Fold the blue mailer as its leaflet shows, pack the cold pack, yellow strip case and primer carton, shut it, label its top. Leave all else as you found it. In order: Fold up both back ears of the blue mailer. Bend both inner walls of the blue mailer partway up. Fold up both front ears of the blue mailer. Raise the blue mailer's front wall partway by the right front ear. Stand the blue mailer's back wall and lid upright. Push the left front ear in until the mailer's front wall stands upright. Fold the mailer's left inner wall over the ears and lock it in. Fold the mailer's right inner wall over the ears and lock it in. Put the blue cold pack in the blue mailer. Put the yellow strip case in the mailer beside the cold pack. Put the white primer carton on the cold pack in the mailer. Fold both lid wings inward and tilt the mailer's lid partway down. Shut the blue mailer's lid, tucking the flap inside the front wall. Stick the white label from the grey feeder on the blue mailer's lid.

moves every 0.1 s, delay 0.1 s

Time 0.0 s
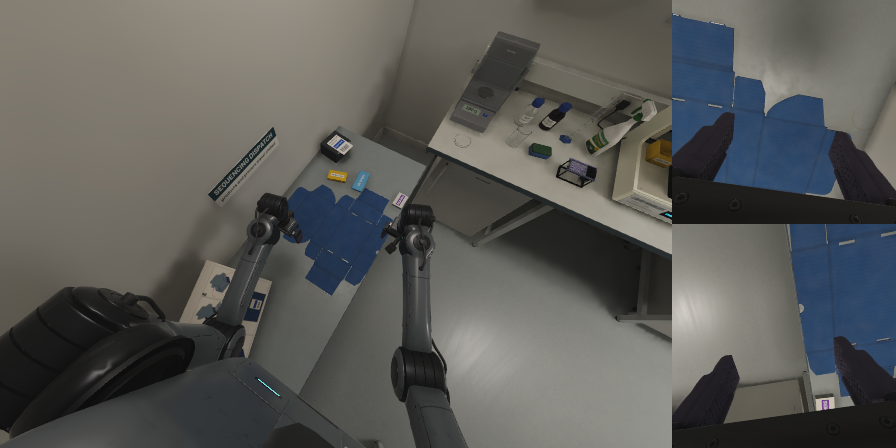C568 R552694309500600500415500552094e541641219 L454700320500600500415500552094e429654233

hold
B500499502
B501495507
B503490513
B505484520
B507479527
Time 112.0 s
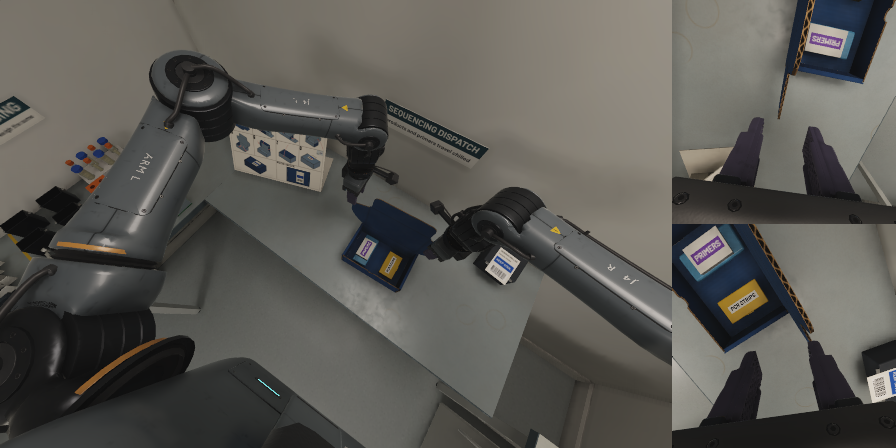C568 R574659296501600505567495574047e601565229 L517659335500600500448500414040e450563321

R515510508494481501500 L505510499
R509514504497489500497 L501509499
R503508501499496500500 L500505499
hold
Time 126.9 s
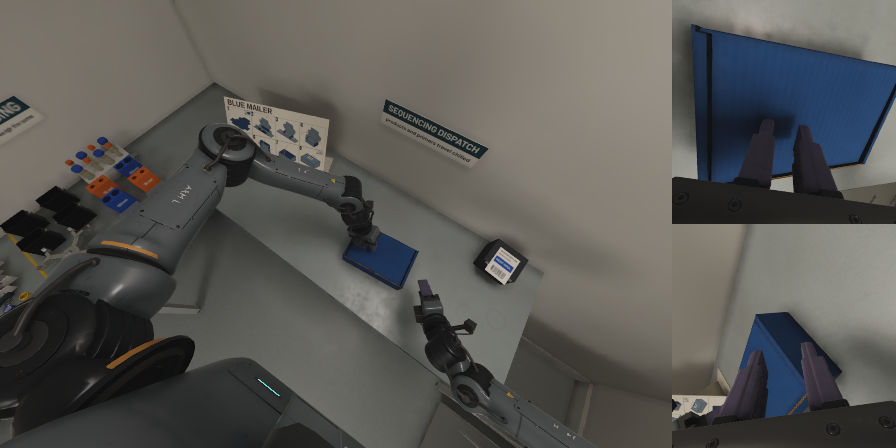C568 R577689271517560578515577438035e614602176 L529693306531593482581464453022e444589321

R573502500517527503500 L495481530506500509500
R573502499516528502500 L496489529505500510500
R572503498515528502500 L497494520504500508500
R570504500515526503500e492515507 L497498510
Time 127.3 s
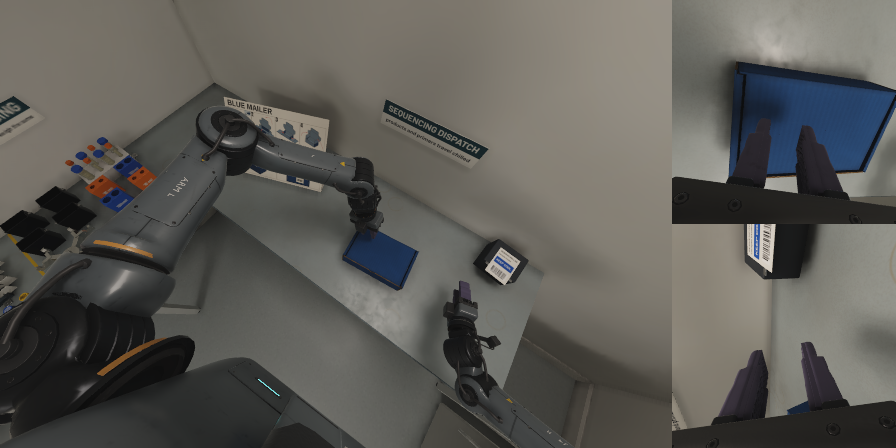C568 R611690271550542576485590460035e611608174 L527687318518598490585479451028e450582321

R567506502514523502500e493513511 L499499504
R553508509509516501500
R537509513505509500500 L500500500
R520507510502504500500
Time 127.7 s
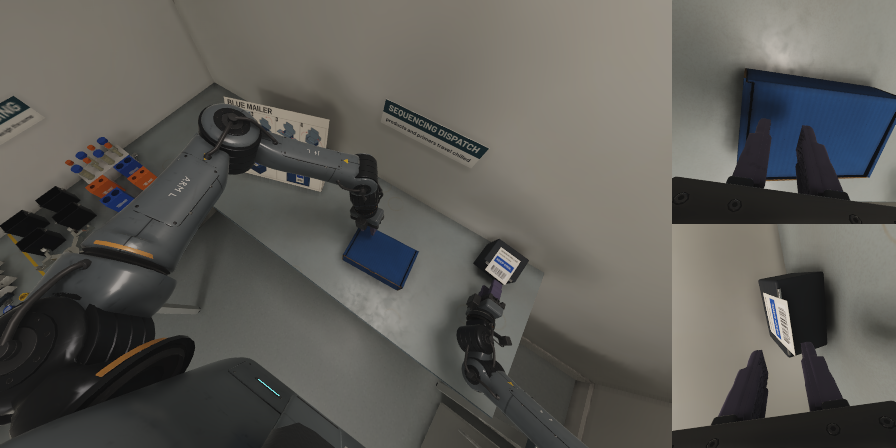C568 R631693274564534569477594475035e608613179 L527687318518598490585479451028e450582321

hold
hold
hold
R505506506
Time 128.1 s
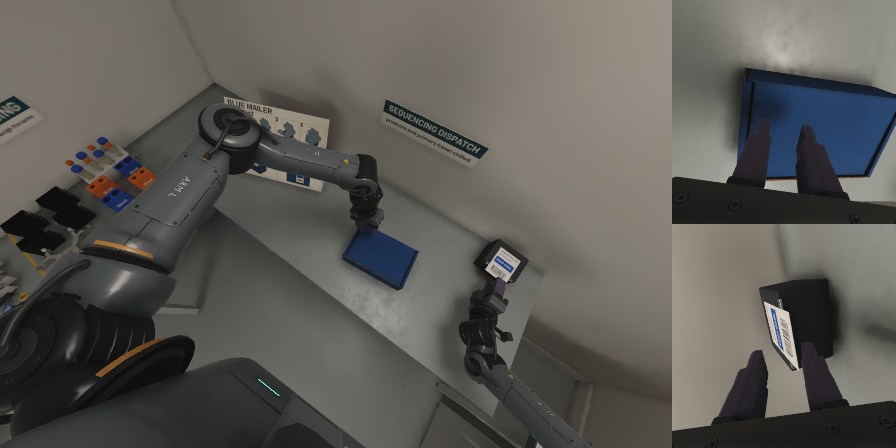C568 R632694275565534568476594475035e608614179 L527687318518598490585479451028e450582321

R510512512
R512511514
R512506513
R510502510
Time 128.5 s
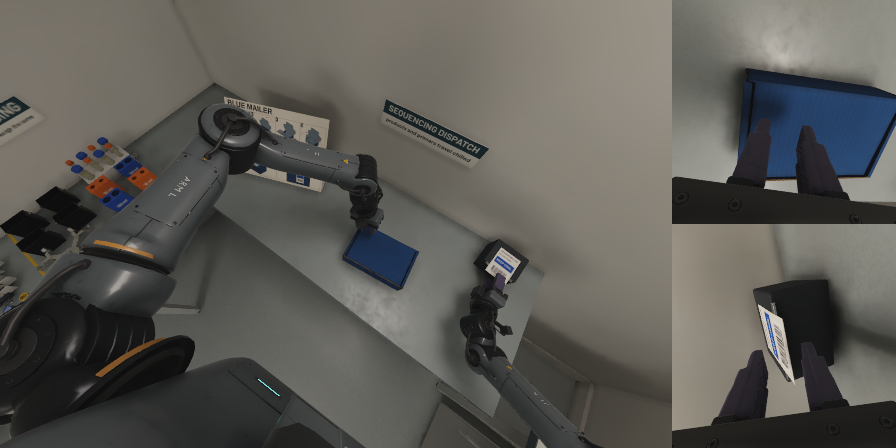C568 R637698280565534568477594475035e606617184 L527687318518598490585479451028e450582321

R506500506
R503500503
hold
R500500500
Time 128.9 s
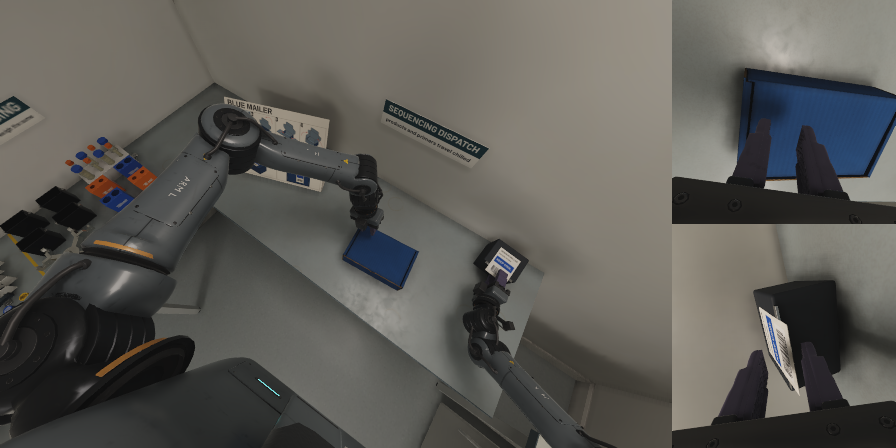C568 R639698282565534568477594475035e605617185 L527687318518598490585479451028e450582321

R499500500500499500465
hold
R500500500500500500500
R500500500
hold
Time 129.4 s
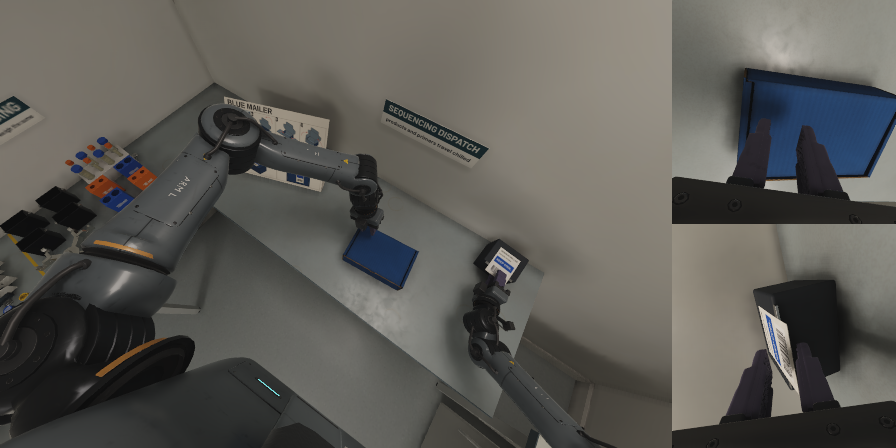C568 R639698282564534569477594475012e606617185 L527687318518598490585479451028e450582321

hold
hold
hold
hold
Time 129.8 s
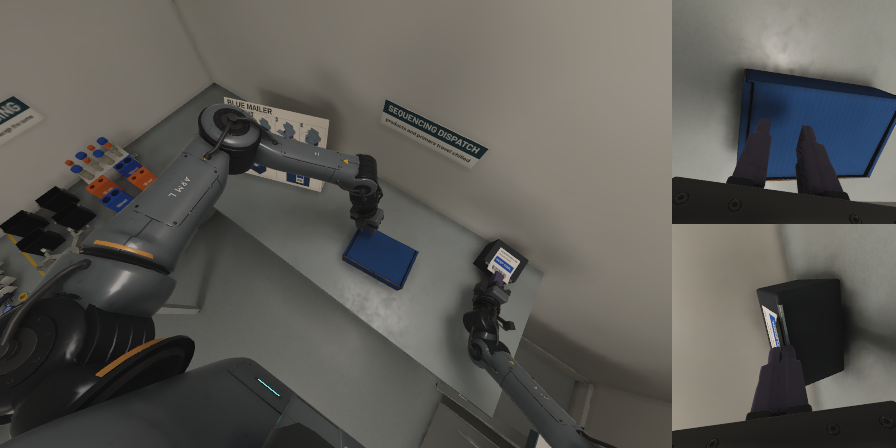C568 R639697282565533569477594476000e605617185 L527687318518598490585479451028e450582321

R500500500
R501495501
R504488504
R507482507e508487499
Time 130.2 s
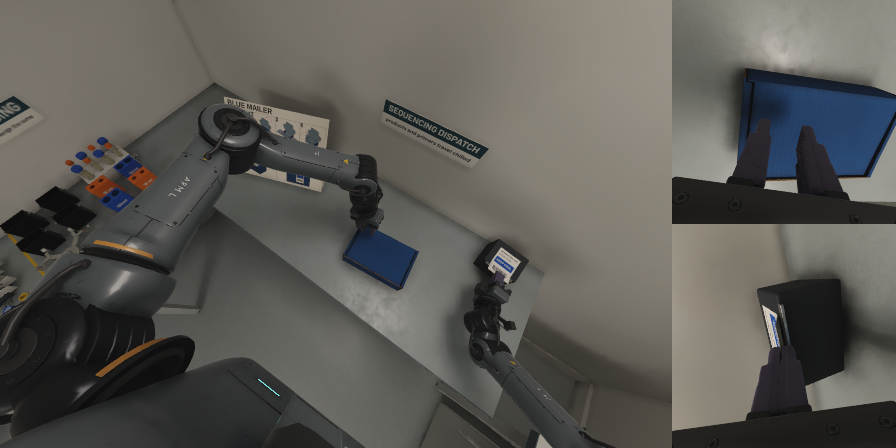C568 R639695283564534569477594475000e607615184 L527687318518598490585479451028e450582321

R509478509e509485499
R508475509e509485497
R509468511e510482495
R504463514e510481495
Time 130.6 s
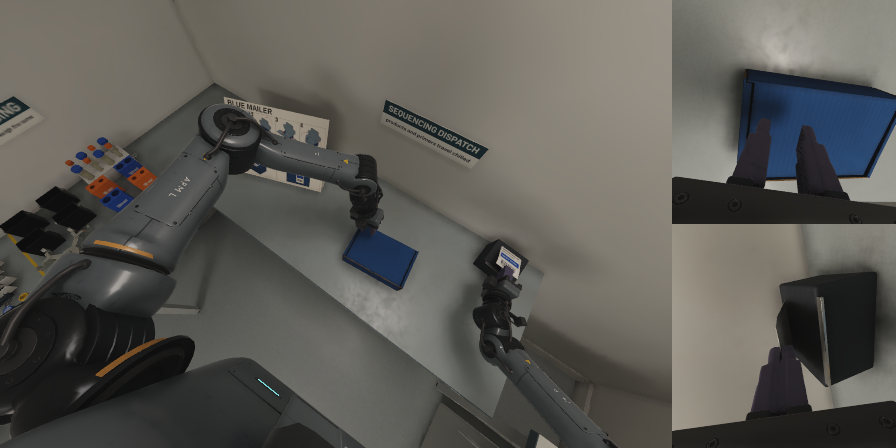C568 R642686286564534569477594475000e611608183 L527687318518598490585479451028e450582321

R479473512500498500500e506489498
R450488507500496500500e500500503
R434499503500495500500e495509509
R433501503500495500500e491514514
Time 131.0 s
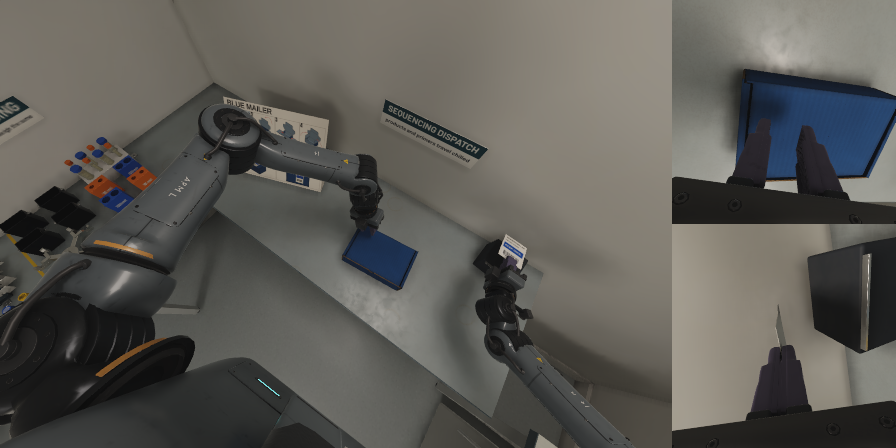C568 R629676291561534571478594474000e612607184 L527687318518598490585479451028e450582321

R434501504500496500500e488517519
R434501503500496500500e485519524
R433501503500496500500e481522527
R434501503501496500500e476525526
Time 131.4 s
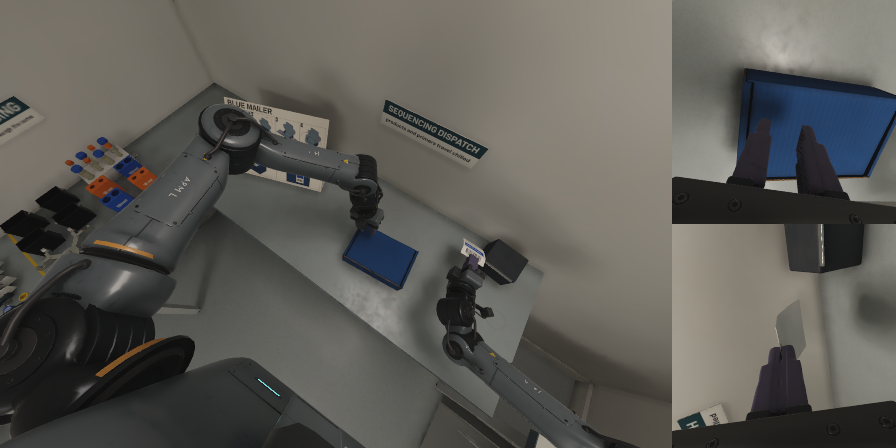C568 R599676292556535575479594472000e605615193 L527687318518598490585479451028e450582321

R435501503501495500500e468535517
R434501503500495499500e459545504
R434501502500496499500e452548495
R435501503500496500500e446546491
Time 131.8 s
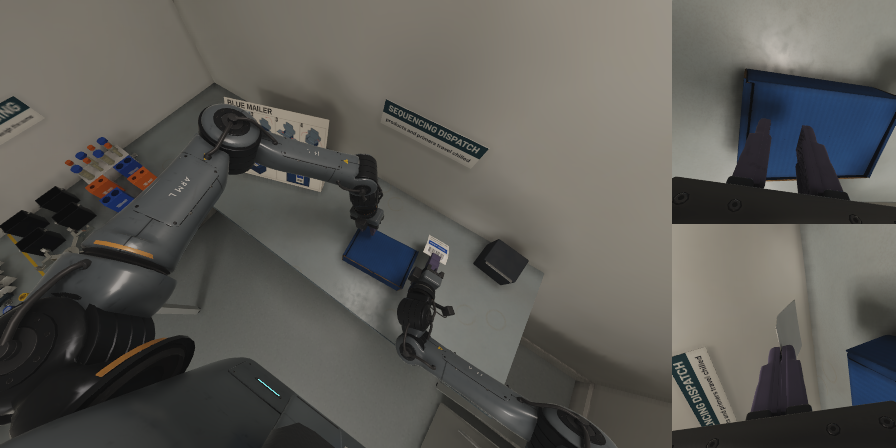C568 R570676293551535579481594471000e588632196 L527687318518598490585479451028e450582321

R438502503500496500500e444541487
R445504502501496499500e445534484
R462510501e457523485
R480515501500499500500e473512488
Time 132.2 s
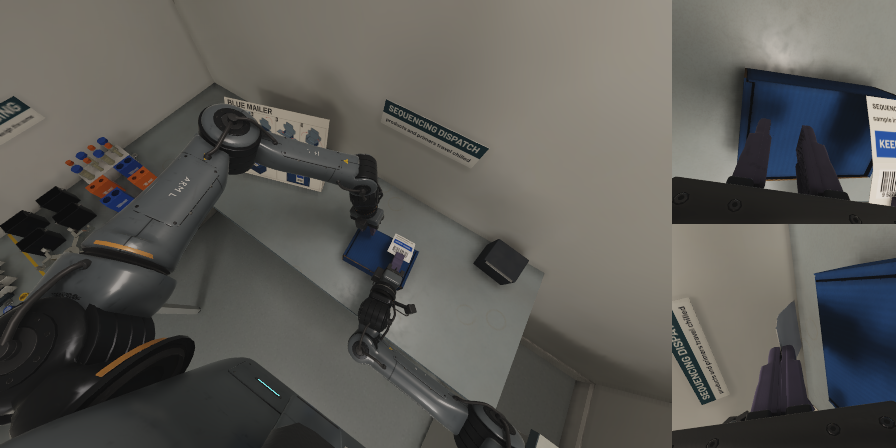C568 R543679293547534581483594470000e566647190 L527687318518598490585479451028e451582321

R493510501500499500500e488505493
R498504500
hold
hold
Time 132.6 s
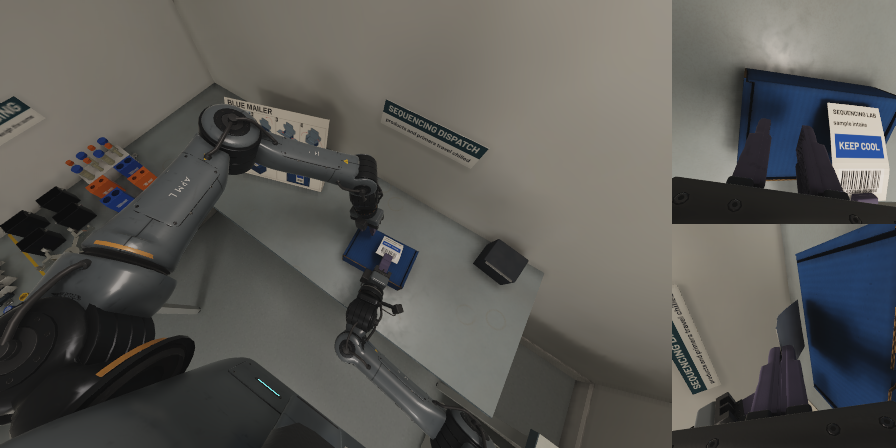C568 R541682294546534582483594470000e562649188 L527687318518598490585479451028e450582321

R500505496e497502493
R499510493e492505486
R498512493e490505486
R498511497e491504490
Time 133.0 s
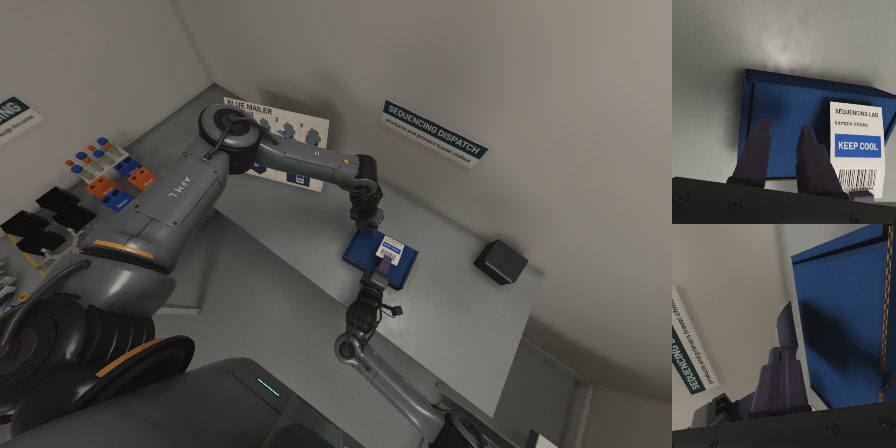C568 R541685291546534582483594470000e560650184 L527687318518598490585479451028e450582321

R498512498e490503490
R498514495e487504487 L502500500500500501500
R497515494e487504487 L511502494502500503500
R497515494e490503492 L521504487503500506500
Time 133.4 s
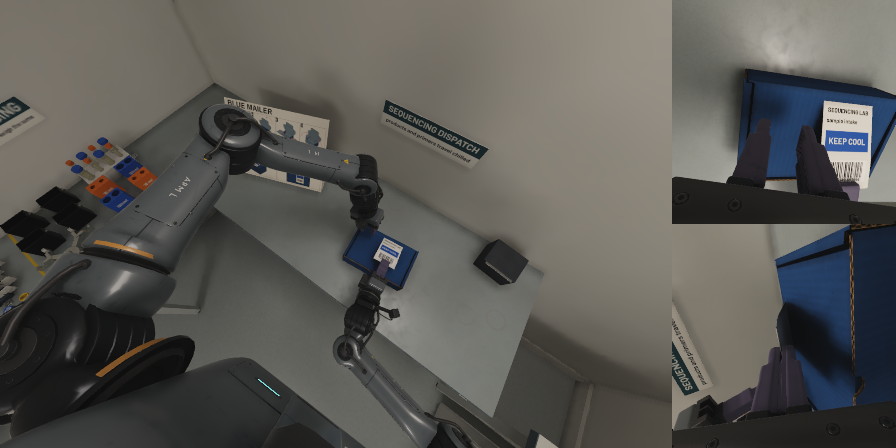C568 R539691290546534582483594470000e555652179 L529687318516598491585481451028e454582320

R499514496 L530505484505499508500
R499513497 L534507482506499509500
R499508499 L532512482505500508500
L527516484504500507500
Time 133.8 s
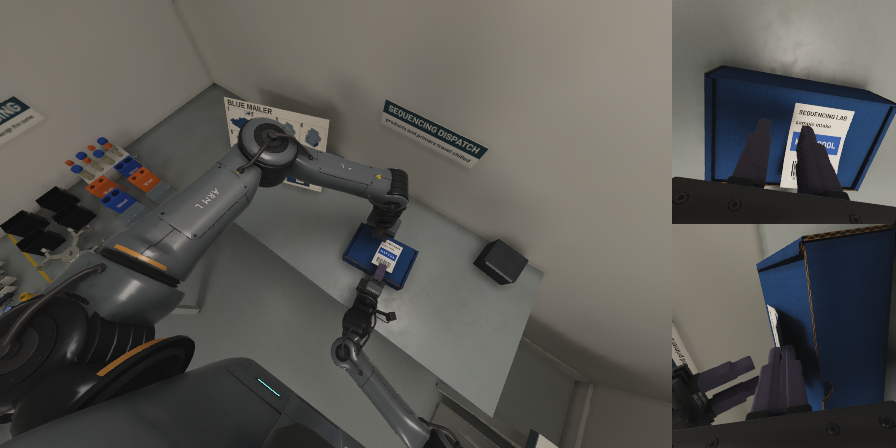C568 R539697289546534582483594470000e552652178 L543691310504600498587495451028e476585309

R500500500 L517518490
L510518494501500501500
L503514499
L501509499
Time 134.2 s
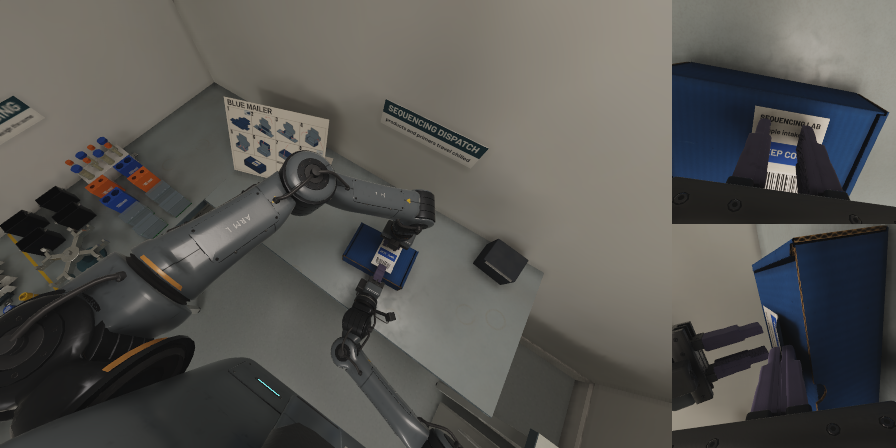C568 R539697288546534582483594470000e552652178 L548698307500600500587500451028e485591300

L500506500
L500504500
L500504500
hold
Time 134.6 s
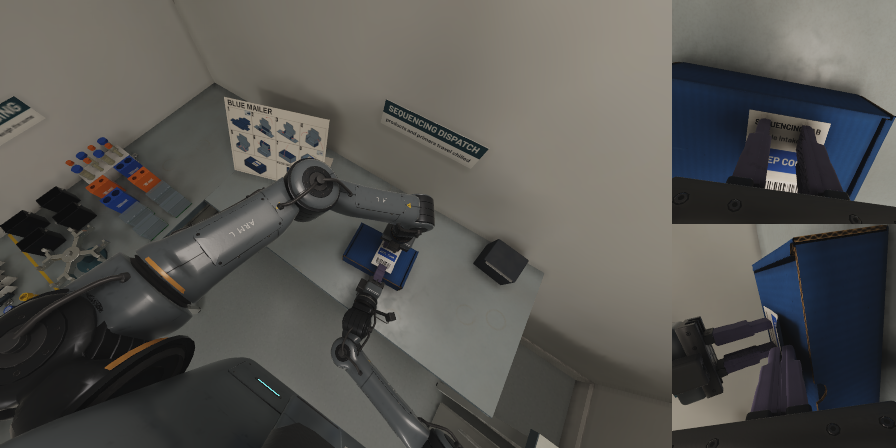C568 R539697289546534582483594470000e553652178 L548700307500600500587500451028e485591300

hold
R499497500500500500512
R498495501
hold
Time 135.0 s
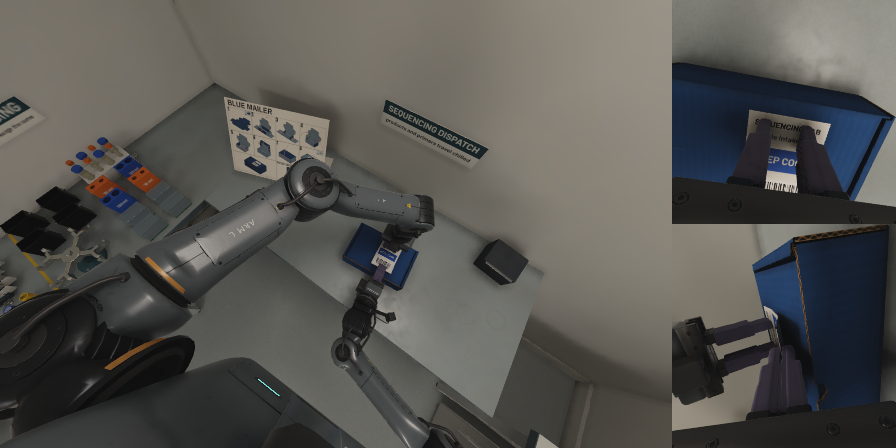C568 R539696289546534582483594470000e552652178 L548700307500600500587500451028e485591300

R497499498
R492499490
R487500479e492502483
R485506473e485502477
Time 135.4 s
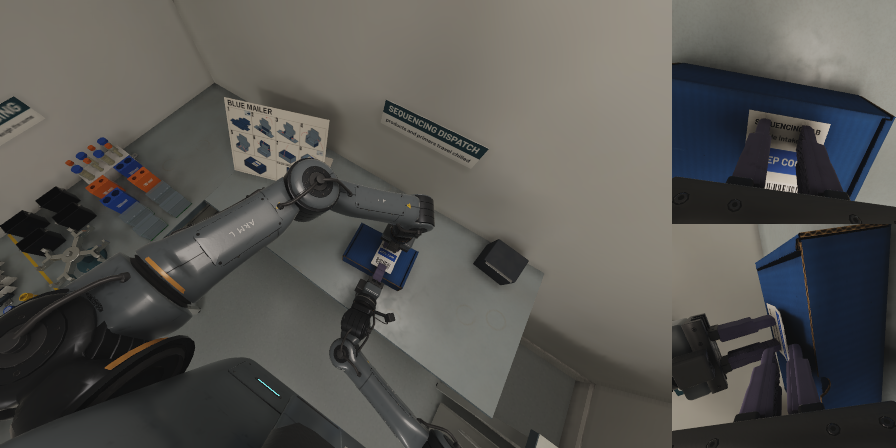C568 R537695286546534582483594470012e551653174 L548700307500600500587500451028e485591300

R486513474e481502476
R493521486e481501485
R500526499e486501498
R504520507e493501507
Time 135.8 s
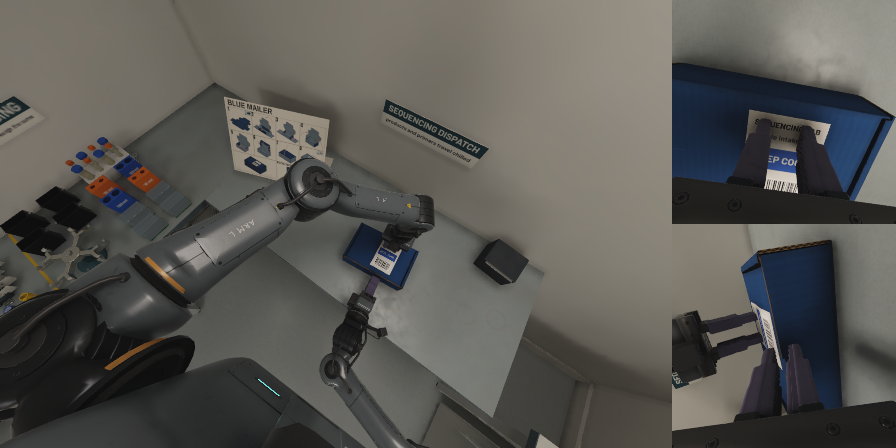C568 R532702278546534582483594470012e543653168 L548700307500600500587500451028e485591300

R505512508
R503505505 L497504495
L494504490
L491504484
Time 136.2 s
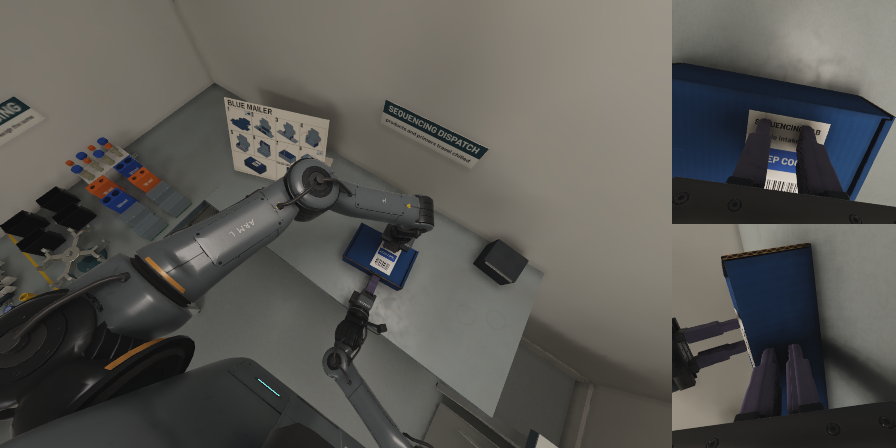C568 R534707280546534582483594470012e543654170 L548700306501600501587500451028e484591301

L489504482
L489504481
L489504482
L489505481
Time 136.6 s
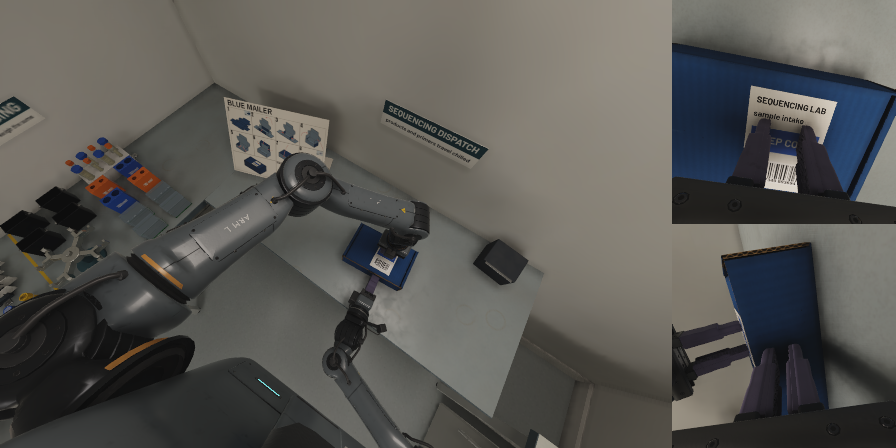C568 R534707280546534582483594470012e543654170 L544700300501600501587500451028e481591303

L488505480
L488505479e497500503
L489505481e498500502
L490505482e498503501
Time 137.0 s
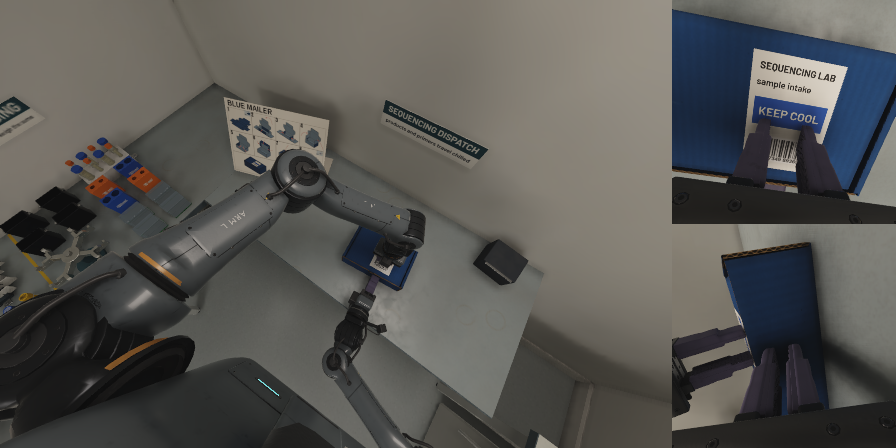C568 R533707280546534582483594470012e543654170 L541700294501600502587500451028e479590305

L490505484e497505501
hold
L495504493
hold
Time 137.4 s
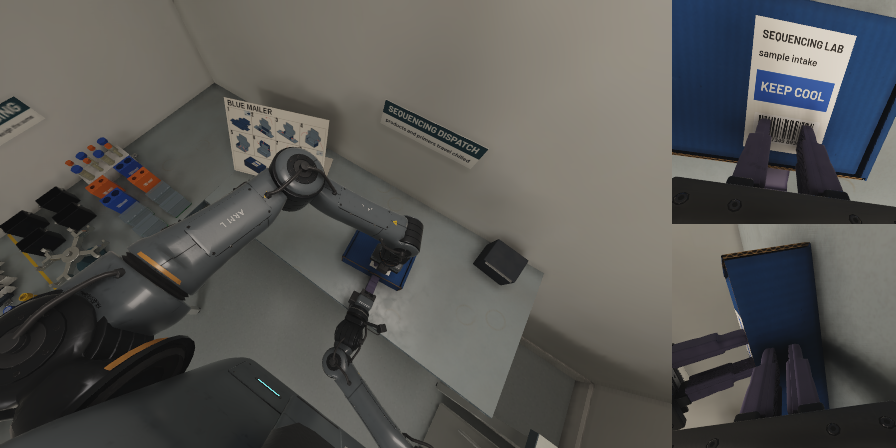C568 R534707280546534582483594470012e543654170 L539700290501600502587500451028e478591306

hold
hold
R497493486 L494485500
R496485471 L487466504
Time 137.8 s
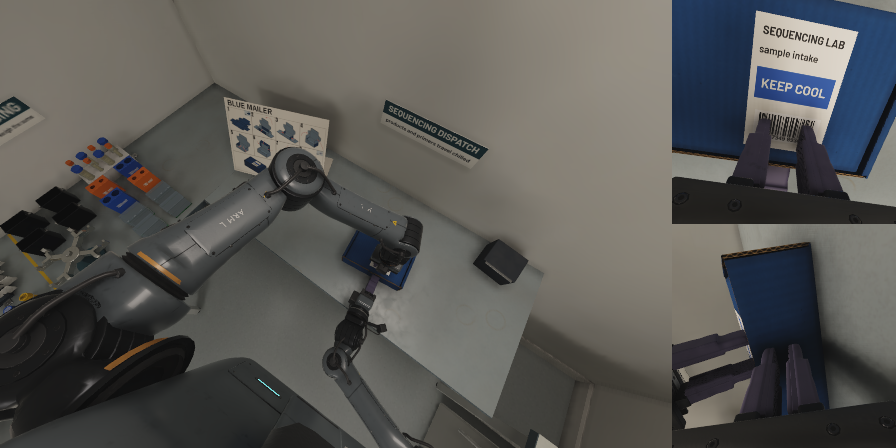C568 R533705278546534582483594470012e543654168 L537698289500600501587500450028e477590307

R510479466 L473461516
R530474470500500500540 L459467526500500501540
R541473473500500499540e544485471 L452470531500500501540
R543473474500500499540e544481474 L450473530499500500540
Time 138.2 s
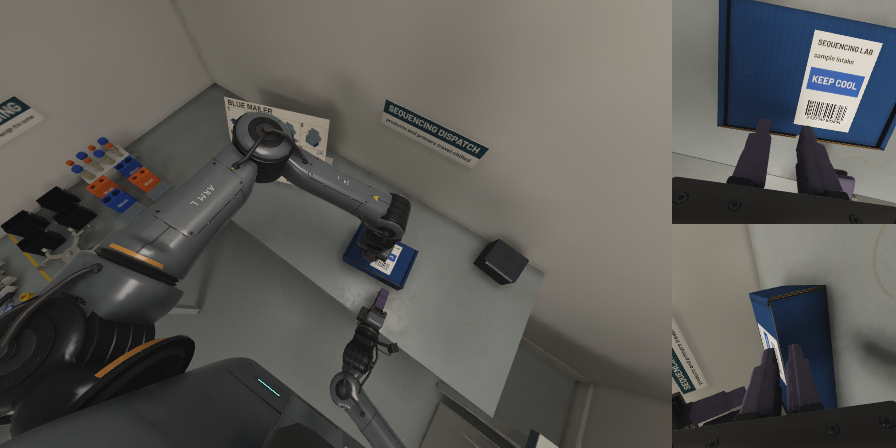C568 R544695264546535582483594470012e557649155 L522682299500600501587500451028e460578318

R540475476500500500540e540479475 L451475529499500500540
R535478479501500500540e534479479 L455478527500500500540
R527483484501500500540 L465483520500500501540
R519488489500500500540 L476488514500500501539
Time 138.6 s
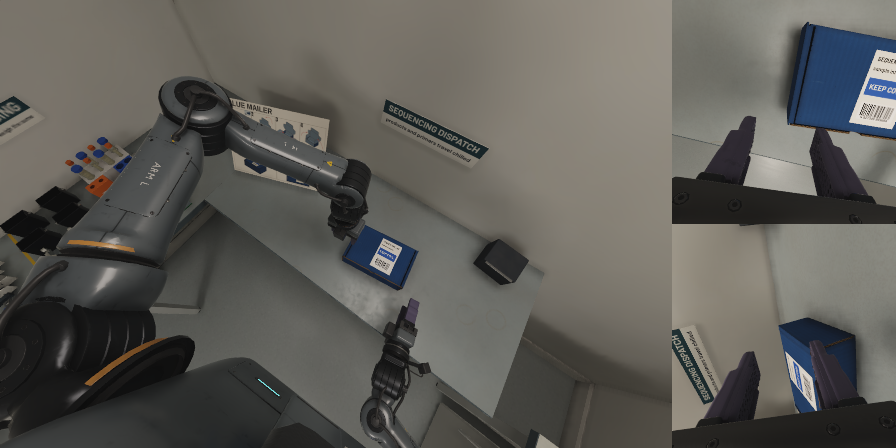C568 R559685255546534582483594470059e573640145 L502673310500600500587500451069e438570324

R510495495500501500535 L488494507
R503499499
L499500501
hold
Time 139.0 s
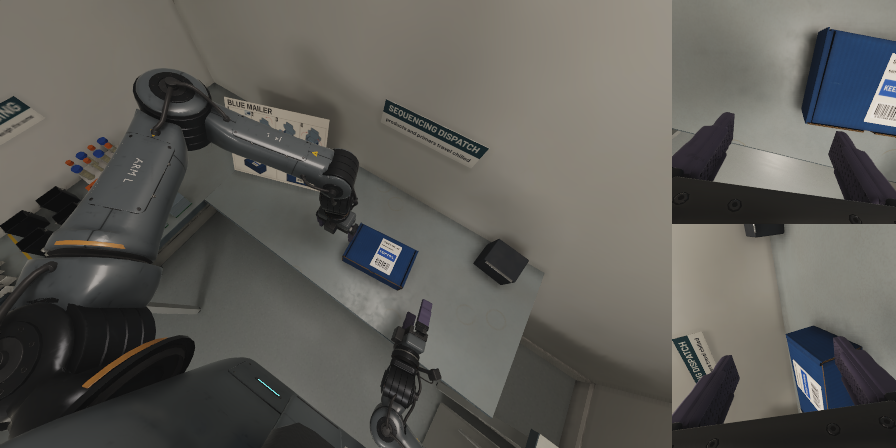C568 R562683254546535582483594470094e575638144 L499671312500600500587500450094e435569324

hold
hold
hold
hold
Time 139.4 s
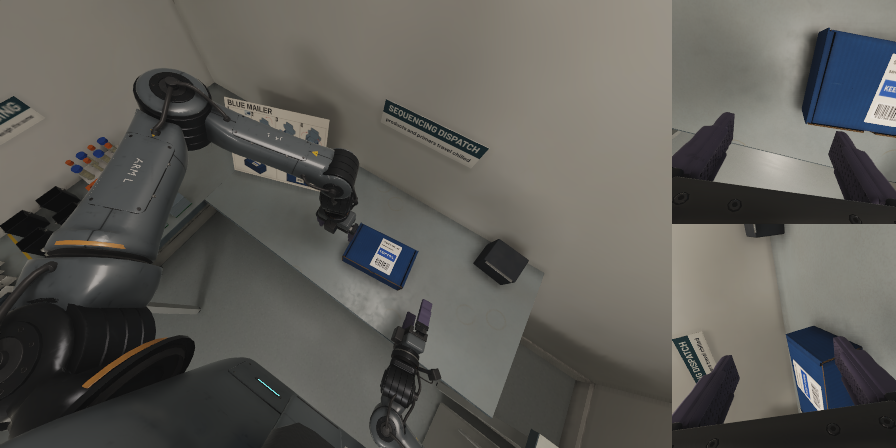C568 R562683254546534582483594470094e575638144 L499671312500600500587500451094e435569324

hold
hold
hold
hold
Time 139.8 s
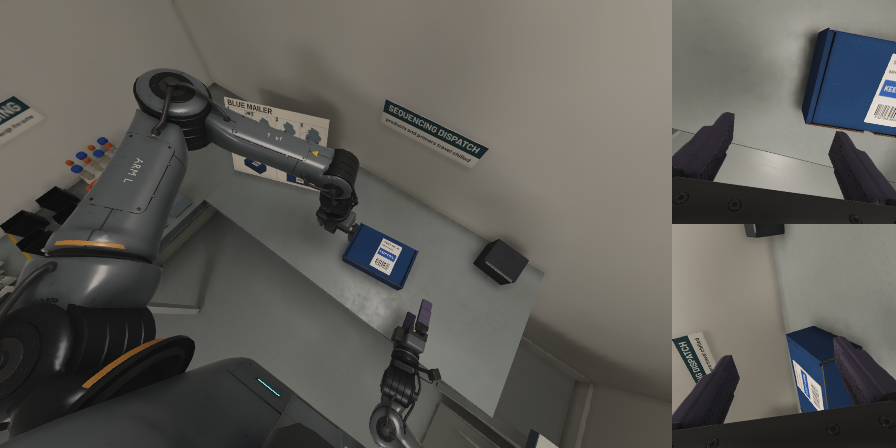C568 R562683254546534582483594470094e575638144 L499671312500600500587500451094e435569324

done
